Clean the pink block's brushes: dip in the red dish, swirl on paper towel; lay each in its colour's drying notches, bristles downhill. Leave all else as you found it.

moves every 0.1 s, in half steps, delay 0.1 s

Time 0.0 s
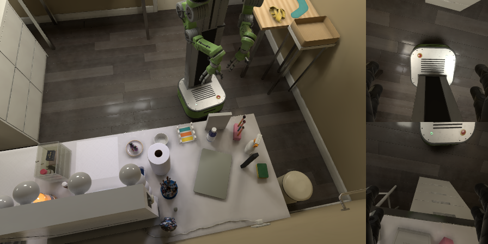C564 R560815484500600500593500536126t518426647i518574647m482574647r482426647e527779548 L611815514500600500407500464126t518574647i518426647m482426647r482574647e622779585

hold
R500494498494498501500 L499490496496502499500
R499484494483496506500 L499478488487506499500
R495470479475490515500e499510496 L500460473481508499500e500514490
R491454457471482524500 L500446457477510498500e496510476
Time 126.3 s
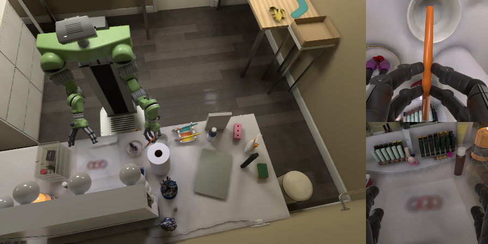C564 R358823367514551415401512491126t518426647i518574647m482573647r482426647e320845466 L465833379498591458587481455006t518511646i518489647m482489646r482511646e436828452

L608516562510534467500
L610518559515534468500
L614518554519536468500
L615518548526536471500
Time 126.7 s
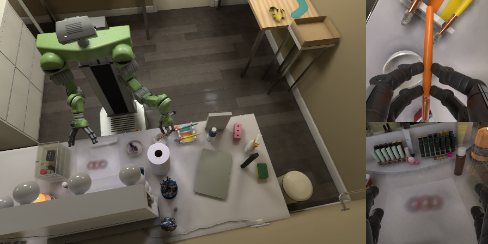C564 R358823367514551415401512491126t518426647i518574647m482573647r482426647e320845466 L488836392509593464567468433006t518511646i518489647m482489646r482511646e441828456

L613518538534540473500
L604520528542542477500
L581518517543538483500
L554514509540532488500
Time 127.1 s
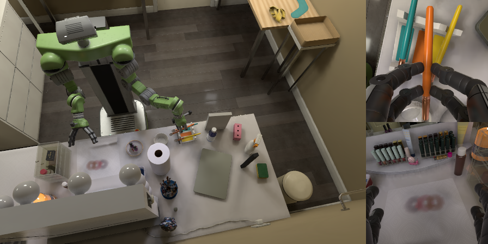C564 R358823367514551415401512491126t518426647i518574647m482573647r482426647e320845466 L511841399517597485540479411006t518511646i518489647m482489646r482511646e451824451

L528508503533524494500
L508504500526518498500
L500502500516510498500
hold
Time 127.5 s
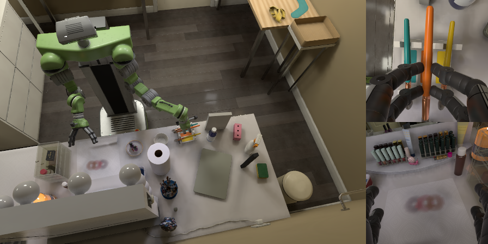C564 R358823367514551415401512491126t518426647i518574647m482573647r482426647e320845466 L517843400519598504524499403006t518511646i518489647m482489646r482511646e456818445

L498500500
hold
hold
L498514500
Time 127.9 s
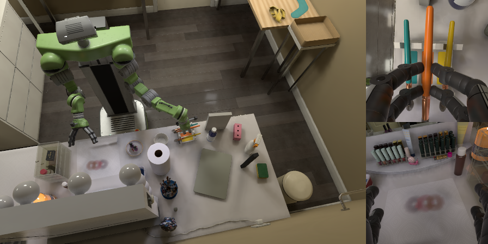C564 R358823367514551415401512491126t518426647i518574647m482573647r482426647e320845466 L517843400520598505523500403006t518511646i518489647m482489646r482511646e456818444

L498534499e497522503
L498544499e493528504
L498544500
L496536501
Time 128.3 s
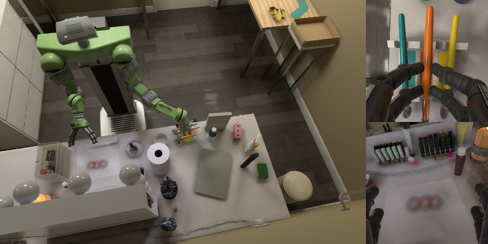C564 R358823367514551415401512491126t518426647i518574647m482573647r482426647e320845466 L517850400520598505524500403006t518511646i518489647m482489646r482511646e455821445

L498526500
L498514500
L499506502t500480490i501528485m501527485r501475487
Lt500492497i500513495m500512495r500489496
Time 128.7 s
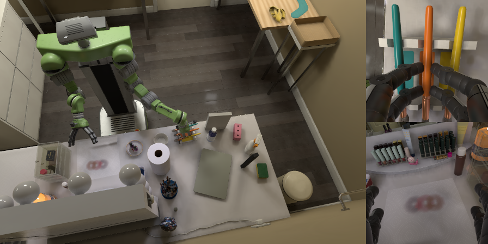C564 R358823367514551415401512491126t518426647i518574647m482573647r482426647e320846466 L517855400520598505524500403006t518511646i518489647m482489646r482511646e454826445

L498502500t500501500i500500501m500500501r500500501
Lt500501500i500499500m500499500r500501500
Lt500502500i500499500m500499500r500501500
Lt500502500i500499499m500498499r500502499
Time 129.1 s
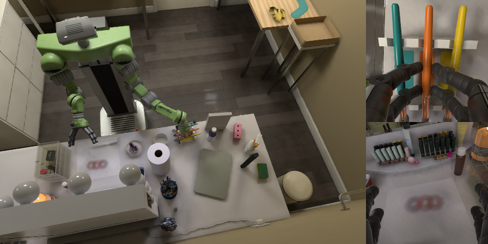C564 R358823367514551415401512491126t518426647i518574647m482573647r482426647e320846466 L517855400520598505524500403010t518513647i518487648m482487647r482513647e454826445

Li500499499
Li500499499
hold
Lm500501500
Li500499500
Li500498500m500500501r500501500
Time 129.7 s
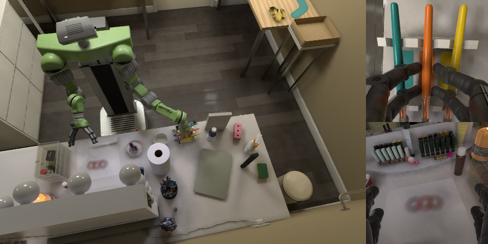C564 R358823367514551415401512491126t518426647i518574647m482573647r482426647e320846466 L517855400520598505524500403014t518515647i518485646m482486646r482514646e454826445

hold
Lt500501500m500499500
hold
Lm500499500
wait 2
L496490501t500501500i500499500m500499500r500502501
L496480501
L499466502m500499500
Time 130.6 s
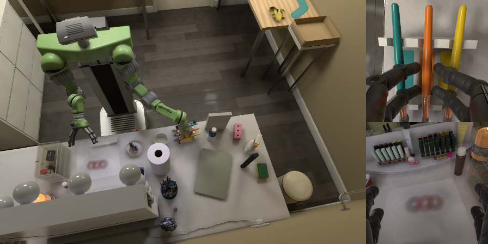C564 R358823367514551415401512491126t518426647i518574647m482573647r482426647e320846466 L517854399520598505523500403017t518516647i518483646m482484646r482516646e454826445

L499454502
L499444502
L498436500t500503500i500498500m500497500r500503500e501440498
Re502502500 L498432500500498500500t500508500i500492500m500492500r500508500e500436498
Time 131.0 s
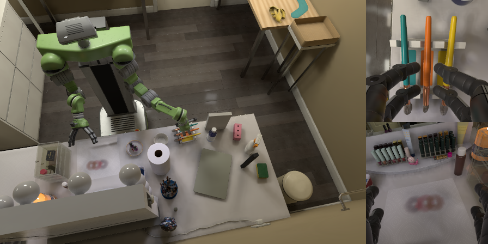C564 R358823367514551415401512491126t518426647i518574647m482573647r482426647e320846466 L517845400520598505523500403018t518517647i518483647m482483646r482517647e455820445

L498432500500498498500t500514500i500487500m500486500r500513500
L499446502t500514500i500486500m500486500r500514500
L498452500500502500500
L499474502
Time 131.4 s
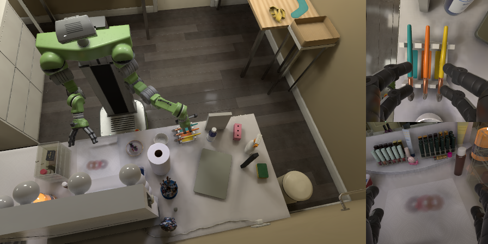C564 R358823367514551415401512491126t518426647i518574647m482573647r482426647e320846466 L517832399521598505524500403044t518531647i518470647m482470647r482530647e455808444

L499488502
hold
hold
hold
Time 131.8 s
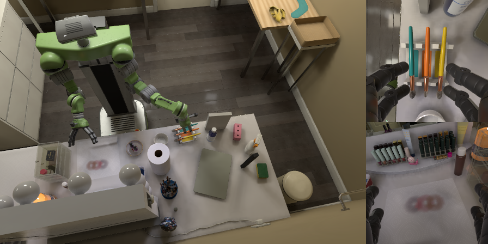C564 R358823367514551415401512491126t518426647i518574647m482573647r482426647e321846466 L517830400520598505523500403050t518533647i518467647m482467646r482533647e455805444

hold
hold
hold
hold
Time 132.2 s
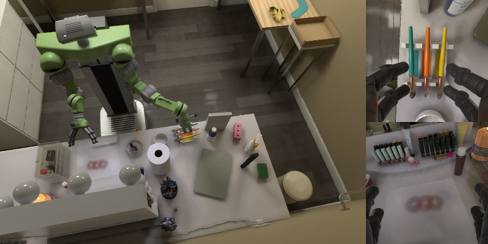C564 R358823367514551415401512491126t518426647i518574647m482573647r482426647e321846466 L517830400520598505523500403050t518533647i518467647m482467646r482533647e455805444

hold
hold
hold
hold
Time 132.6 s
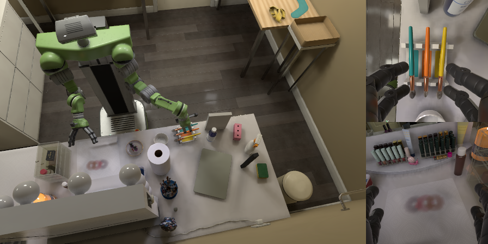C564 R358823367514551415401512491126t518426647i518574647m482573647r482426647e321846466 L517830400520598505523500403050t518533647i518467647m482467646r482533647e455805444

done
